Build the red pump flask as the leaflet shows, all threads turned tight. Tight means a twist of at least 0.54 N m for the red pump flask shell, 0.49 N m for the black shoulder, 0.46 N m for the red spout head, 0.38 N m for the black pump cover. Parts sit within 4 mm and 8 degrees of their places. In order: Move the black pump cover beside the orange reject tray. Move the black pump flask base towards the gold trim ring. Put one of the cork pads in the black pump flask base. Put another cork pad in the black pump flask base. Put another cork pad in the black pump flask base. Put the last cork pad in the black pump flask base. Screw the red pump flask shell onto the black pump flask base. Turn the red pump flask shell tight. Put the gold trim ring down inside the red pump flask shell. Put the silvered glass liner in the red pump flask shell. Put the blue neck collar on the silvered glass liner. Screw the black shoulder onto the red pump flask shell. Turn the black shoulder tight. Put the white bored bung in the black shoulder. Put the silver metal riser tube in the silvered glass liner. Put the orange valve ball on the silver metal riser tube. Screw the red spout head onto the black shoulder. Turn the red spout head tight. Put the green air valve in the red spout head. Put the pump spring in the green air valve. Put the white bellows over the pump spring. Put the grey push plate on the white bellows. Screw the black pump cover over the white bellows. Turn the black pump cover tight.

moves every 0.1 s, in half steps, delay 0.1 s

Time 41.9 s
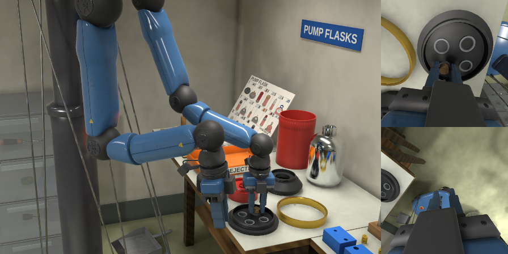C519 R522649479517598494468500405023e442610516 L555685556500600500400500492029e493602599

L502486501
L501462503
L493452519500492500500
L482458548500480500500
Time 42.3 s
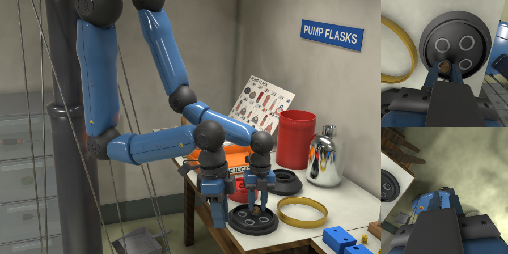C519 R522649479517598494468500405023e442610516 L556680556500600500400500491029e490604602

L474470576500470500500
L469480596499462502500
L465486606501460503503
L464490607502458501500
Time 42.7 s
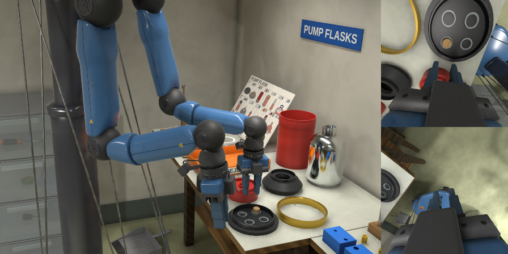C519 R522649479517598494468500405023e442610516 L550673574500600499405500468029e478609613

L465490606502458501504
L464490604500458500500
L464490604500460500500
L464490607502460501500
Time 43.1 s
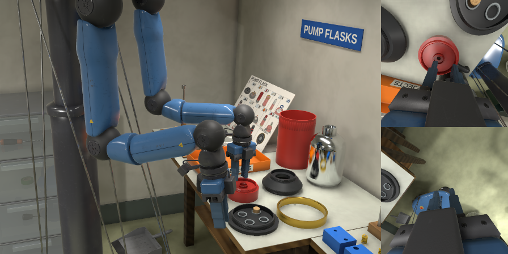C519 R522649479517598494468500405023e442610516 L541671599500600499422499437033e464610621

L465488606503458499500
L465488606503458499500
L465490606502458501503
L465490606502458501500
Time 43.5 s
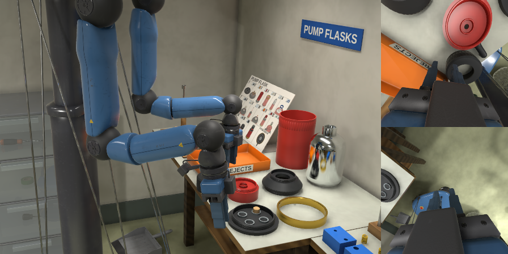C519 R522649479517598494468500405023e442610516 L533668622500600499445499416033e453610621

L467490607502458501500
L471490607502458501500
L473494608502456501500
L475498609502454501500
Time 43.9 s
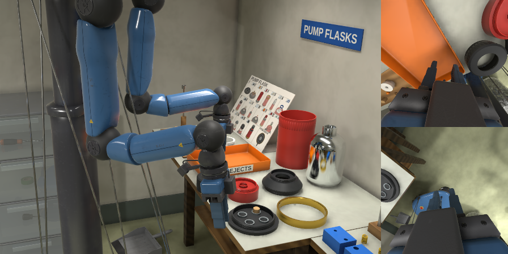C519 R521649479517598494468500405023e442610516 L527666642500600499471499404036e452610617

L469504608502452501503
L457506603502454501500
L446508598502456501500
L443508596502456501500
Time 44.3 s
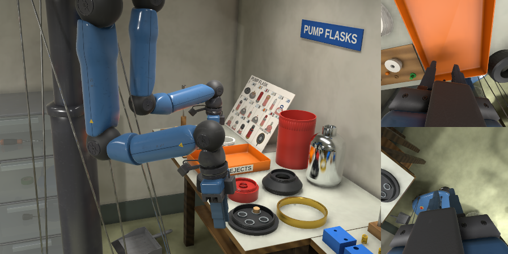C519 R522649479517598494468500405023e442610516 L518667667500600499509499400039e456610616

L443508596502456501500
L445510597502456501500
L445510597502456501503
L443508599502456501500
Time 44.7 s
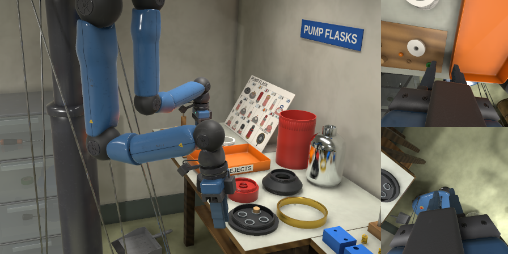C519 R521649479517598494468500405023e442610516 L507669685501600499538499407039e462610621

L443508599502456501500
L442508598502456501500
L443508596502456501500
L445508597502456501500
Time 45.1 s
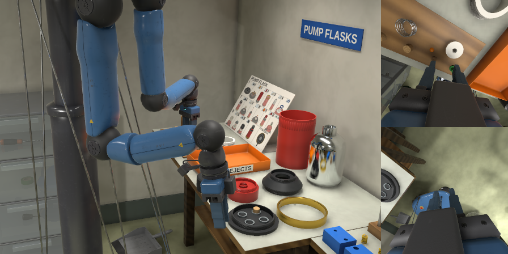C519 R522649479517598494468500405023e442610516 L494671706501600499566499425042e466609634

L449506586501462503500
L460504569501470503500
L475502544502480501500
L488500519
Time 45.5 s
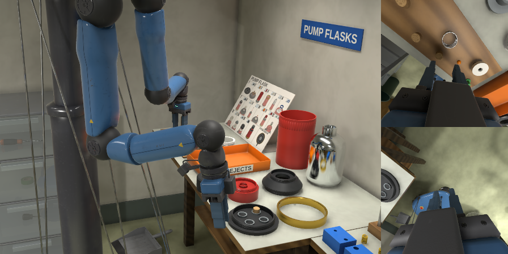C519 R522649479517598494468500405023e442610516 L484672723500600499583499444042e467607646

hold
hold
hold
hold
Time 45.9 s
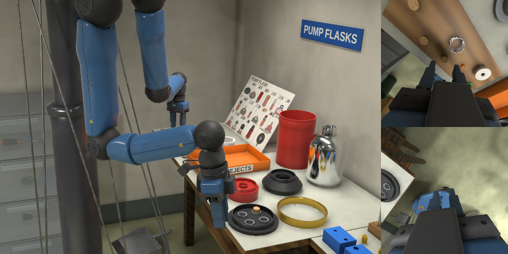C519 R522649479517598494468500405023e442610516 L483672724500600500584500446042e467607646

L500518500
L500536500
L500544500
L500542500
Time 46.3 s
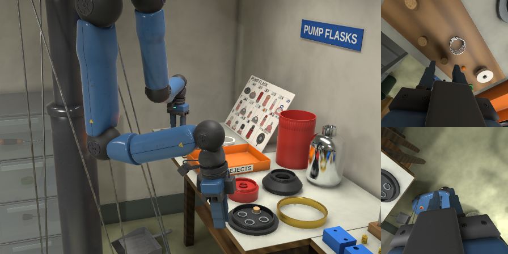C519 R522649479517598494468500405023e442610516 L483679724500600500584500446042e467606647

L500538500
L500532500
L500518500
hold
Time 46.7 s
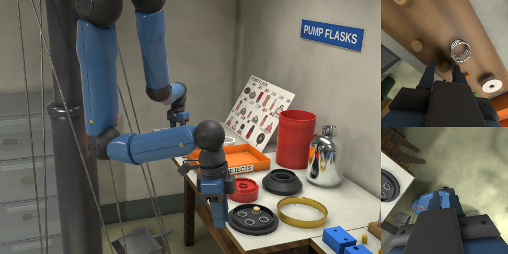C519 R522649479517598494468500405023e442610516 L483685724500600500584500446042e468606649

hold
L500500500500500500473
L500500500
hold
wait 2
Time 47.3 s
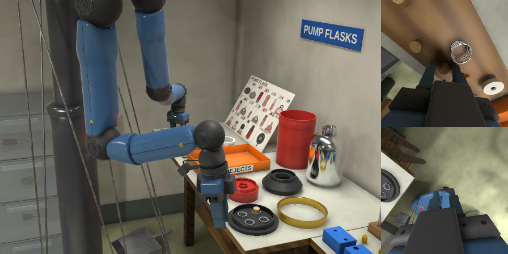C519 R522649479517598494468500405023e442610516 L484686724500600500584500446032e468606649

hold
hold
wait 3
L503476495
L507454485500504500500
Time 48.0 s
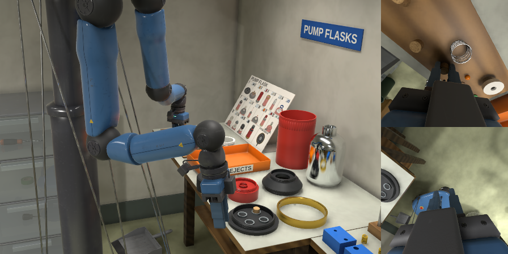C519 R522649479517598494468500405023e442610516 L484684724500600500584500446021e468606648

L522456457500514500500
L539470425500524500500
L551478407500530500500
L551482402498532499500
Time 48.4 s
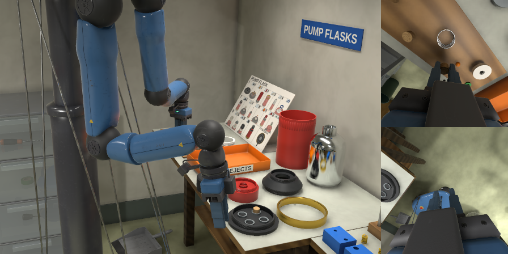C519 R521649479517598494468500405023e442610516 L490677713500600501577500436021e466609634

L551482402498532499500
L553482403498532499500
L551482402498532499500
L551482402498532499500
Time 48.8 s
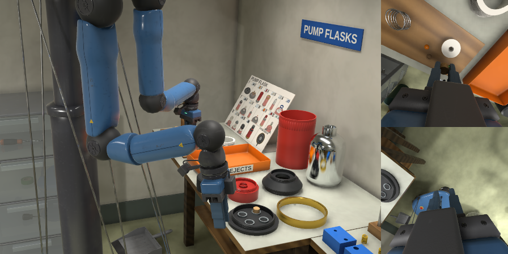C519 R522649479517598494468500405023e442610516 L501672692500600500559500419021e461610620

L552482401498532499500
L554482402500532500500
L553482403500532500500
L551482402498532499500
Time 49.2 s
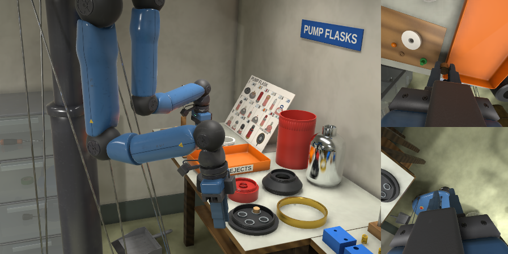C519 R522649479517598494468500405023e442610516 L513668671500600501538501408021e454610614

L551482402498532499500
L548482400497532501500
L540486398497534501500
L535488394498536499500
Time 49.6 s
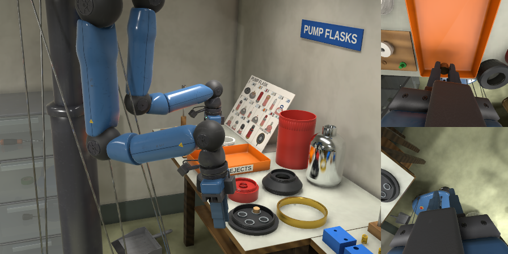C519 R522649479517598494468500405023e442610516 L524664646499600501511501401021e450610617

L525492391498540499500
L515496389498542499500
L507498389497542501500
L504500387497542501500
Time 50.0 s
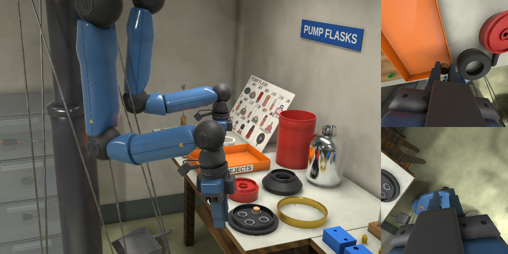C519 R522649479517598494468500405023e442610516 L528663626500600501485501401021e448609621

L504502387497544501500
L506506388497542501500
L510510389498538499500
L516516390498534499500
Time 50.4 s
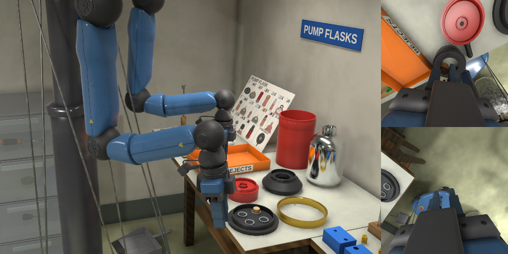C519 R521649479517598494468500405023e442610516 L529663602500600500455500411021e454610624

L522522392497528501500
L529526393499522502500
L532530395500518500500
L535534397498518499500
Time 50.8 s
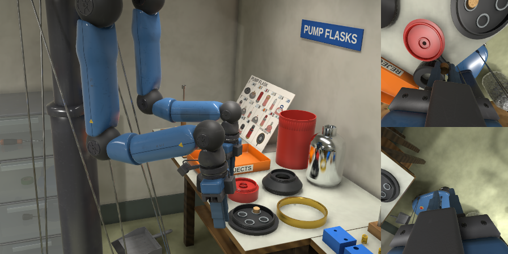C519 R522649479517598494468500405023e442610516 L534668579500600501438500421021e468610618

L534534399498518499500
L534532403497518501500
L529526419497514501500
L521520440498510499500
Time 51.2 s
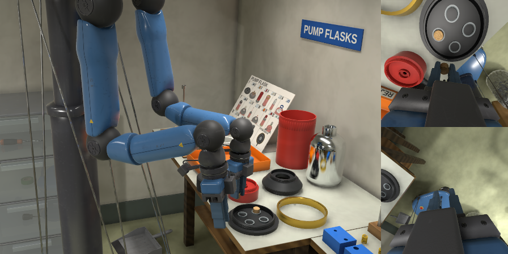C519 R522649479517598494468500405023e442610516 L542676558499600500429500430021e481607606

L511510467
hold
hold
L499500502
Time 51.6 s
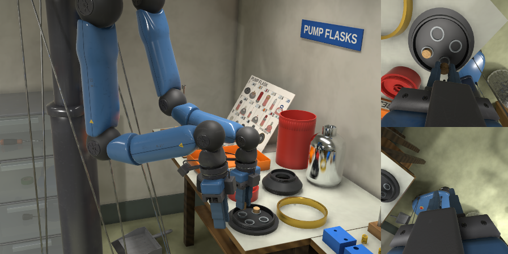C519 R522649479517598494468500405023e442610516 L544678552500600500426500432021e483606603

hold
L501502498
L501504498
L501506498
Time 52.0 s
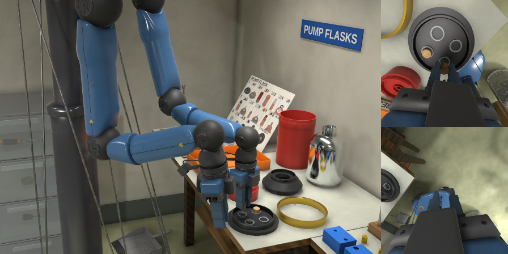C519 R522649479517598494468500405023e442610516 L544678552500600500427500432021e484606603

L500510500
L500510500
L499510502
L500510500
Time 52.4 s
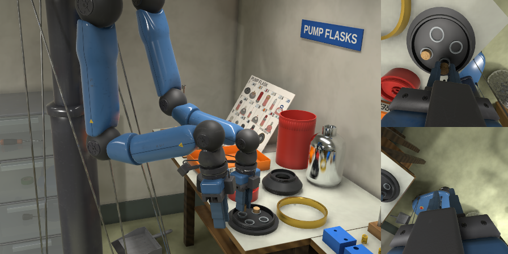C519 R522649479517598494468500405023e442610516 L544680552500600500426500432021e484606602

L500510500
L500510500
L500510500
L500508500
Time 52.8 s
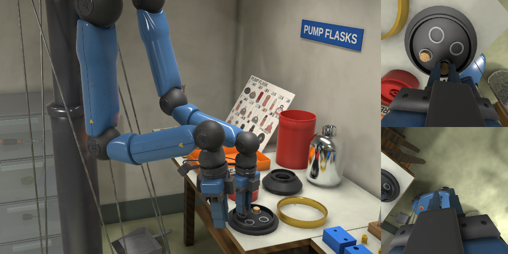C519 R522649479517598494468500405023e442610516 L544683552500600500426500432021e485605602

L500510500
L500510500
L500508500
hold
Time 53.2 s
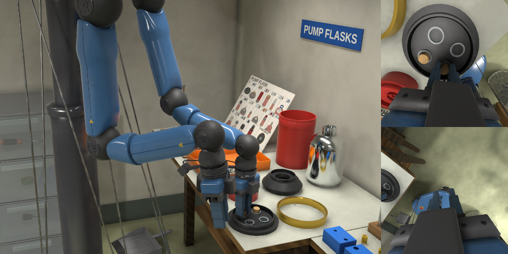C519 R522649479517598494468500405023e442610516 L544685552500600500426500432021e485605602

hold
L500504500500500500510
L500504500500500500508
hold
hold
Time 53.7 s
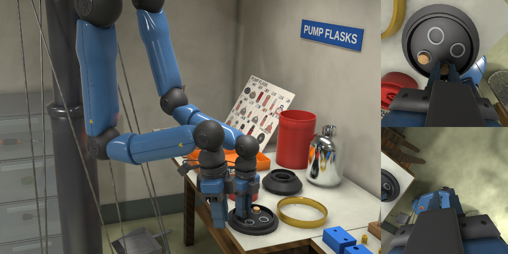C519 R521649479517598494468500405023e442610516 L544685551500600500426500432031e485605602

L500502500
hold
L498498499
L497478501
L499454506
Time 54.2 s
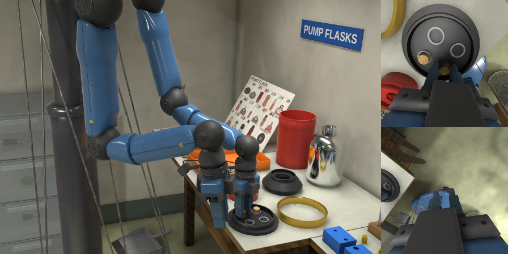C519 R522649479517598494468500405023e442610516 L544684552500600500427500432029e484606602

L494452532500490500500
L487462563500478500500
L481474587502470501500
L480484601502466501503
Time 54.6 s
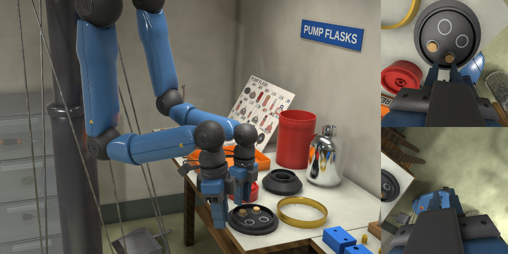C519 R522649478517598494468500405023e442610516 L542675561500600499434500425029e477609610

L479488607500464500500
L479490607500464500500
L480490605502464501500
L480488605502462501500
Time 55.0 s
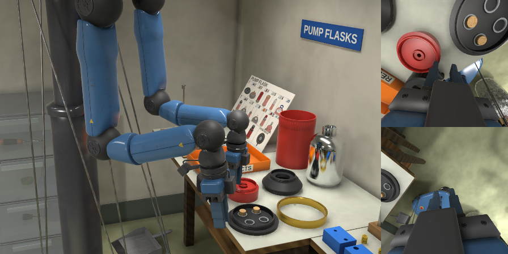C519 R522649479517598494468500405023e442610516 L537672584500600499456499410032e464610620

L479488607502462501500
L479488607500464500500
L479488607501464498500
L479490607503464499503
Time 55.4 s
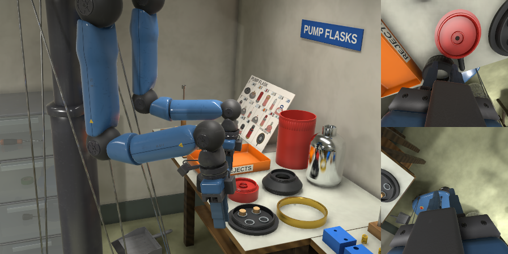C519 R522649479517598494468500405023e442610516 L532669610500600499487499401032e453610622

L479490607502464501500
L479488607502464501504
L481488606503462499500
L479490607502462501500
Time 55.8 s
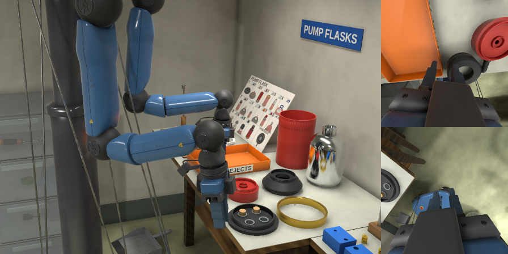C519 R522649479517598494468500405023e442610516 L527666633500600499514499401036e449609619

L476492607502464501500
L473494605502464501500
L466498604502466501500
L462500603502468501503
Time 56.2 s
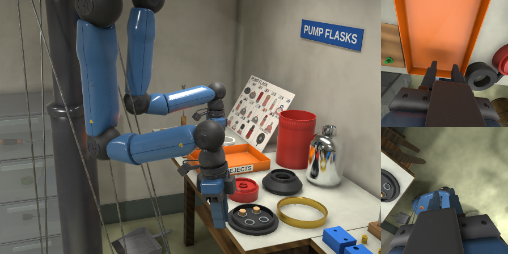C519 R522649479517598494468500405023e442610516 L522665652500600498537498407036e452610615

L457504603503468502500
L452508600503468502500
L451508599503468499500
L449508598502468501500
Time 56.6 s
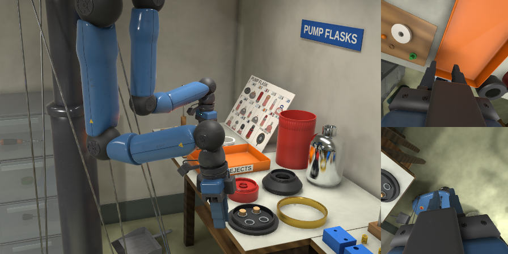C519 R522649479517598494468500405023e442610516 L512666674500600499558499419039e458610617

L451508599502468501500
L451510599502470501500
L449510598502470501500
L449508598502468501503
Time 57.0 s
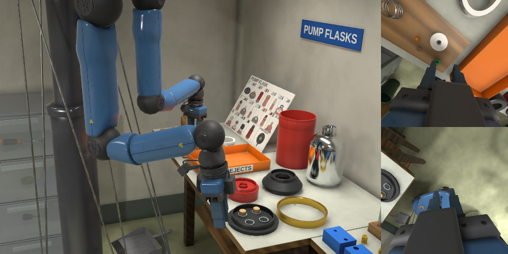C519 R522649479517598494468500405023e442610516 L500668697500600499578499437039e464610626

L451508599502468501500
L451508599502468501504
L449508598500468500500
L449508598500470500500
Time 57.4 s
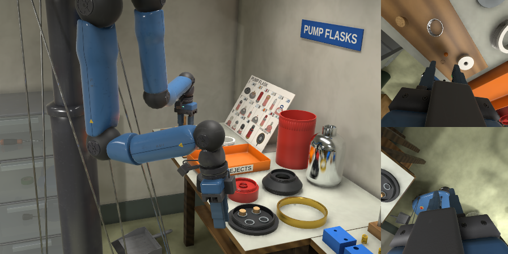C519 R522649479517598494468500405023e442610516 L489670718501600499591499458043e467608642

L450508596502470501500
L452508593502470501500
L460506576502476501500
L471502555502482501500
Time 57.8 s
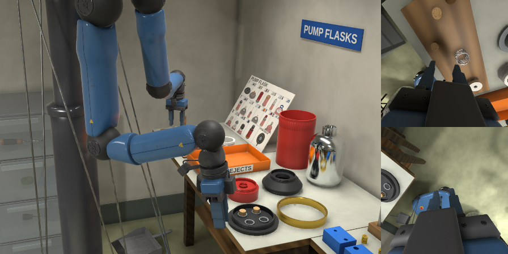C519 R522649479517598494468500405023e442610516 L478672738501600500598499478043e467602659

L485500528
hold
hold
L500500500500498500500
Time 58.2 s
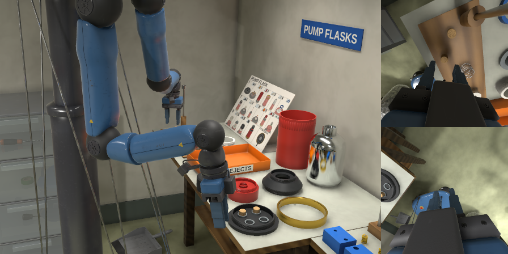C519 R522649479517598494468500405023e442610516 L476672741500600500598500482043e467600663

L500500500
L500500500500500500500
L500504500
L500518500
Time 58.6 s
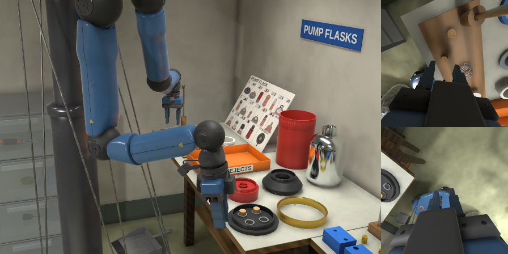C519 R522649479517598494468500405023e442610516 L476673741500600500598500482043e467600663

L500534500
L500542500
L499542502
L500538500
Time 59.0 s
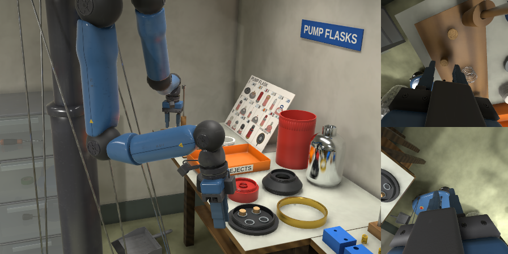C519 R522649479517598494468500405023e442610516 L476681741500600500598500482043e467598666

L500532500
L500518500
hold
hold
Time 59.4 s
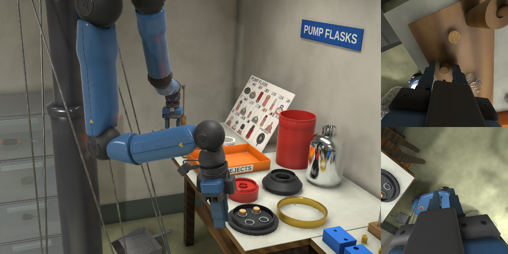C519 R522649479517598494468500405023e442610516 L476686741500600500598500482043e467597668

L500498500500500500472
hold
L500500500
hold
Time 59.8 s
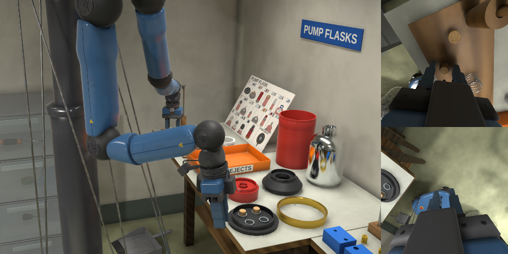C519 R522649479517598494468500405023e442610516 L476686741500600500598500482021e467597668

hold
hold
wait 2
L502476497
L506454487500504500500
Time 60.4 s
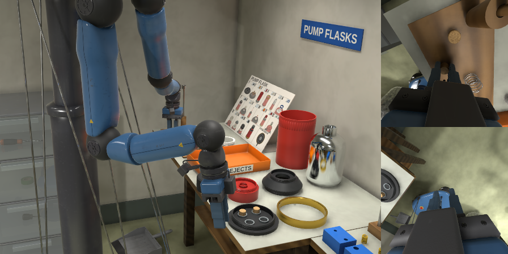C519 R522649479517598494468500405023e442610516 L476684741500600500598500482020e467598666

L522458457500518500500
L538472427500532500500
L547480409500540500500
L550484404500542500500
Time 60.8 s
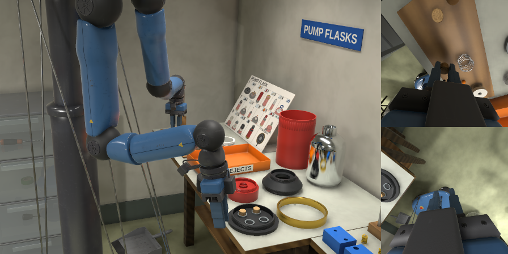C519 R521649479517598494468500405023e442610516 L483676728500600501593500463020e468606650

L550486404499542502500
L550484404497540501500
L550484404498540499500
L549484406498542499500
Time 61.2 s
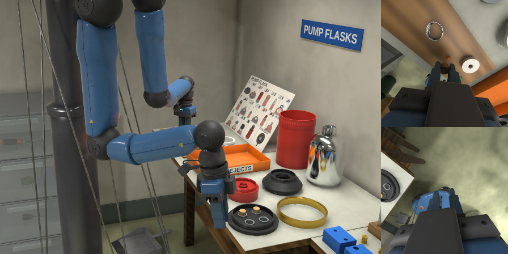C519 R522649479517598494468500405023e442610516 L494673707500600500577501437020e466610632

L548484403498542499500
L548484403498540499500
L550486404500540500500
L551484407500542500500
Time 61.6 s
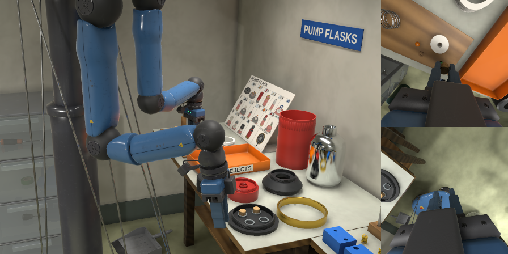C519 R522649479517598494468500405023e442610516 L505669686499600501554501416020e461610620

L549484406498542499500
L550484404498540499500
L550484404498540499500
L547486405498540499500
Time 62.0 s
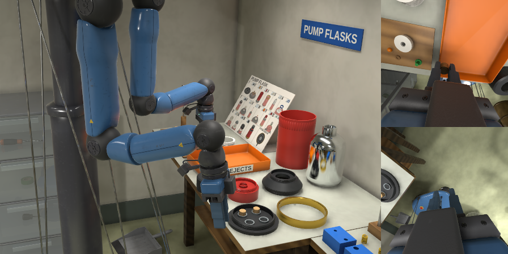C519 R522649479517598494468500405023e442610516 L516666665499600501526501403020e454610615

L546486404498542499500
L540488400498542499500
L534490396498546499500
L527494395498550499500
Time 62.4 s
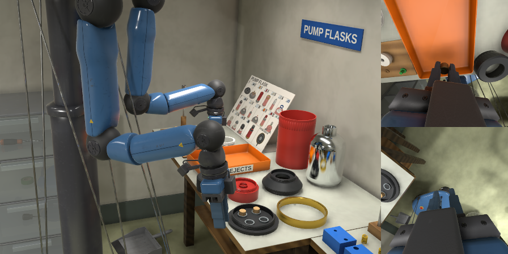C519 R522649479517598494468500405023e442610516 L525663644500600501494501400020e449609617

L520496392498554499500
L512498392497554501500
L511500391497554501500
L509500390498554499500
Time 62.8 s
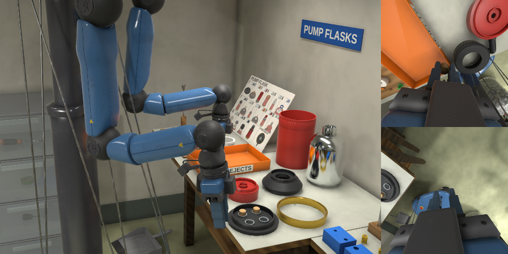C519 R521649479517598494468500405023e442610516 L528663620500600501455500411020e448609621

L509502390498554499500
L511504391497554501500
L515506392497552501500
L518510391500550500500
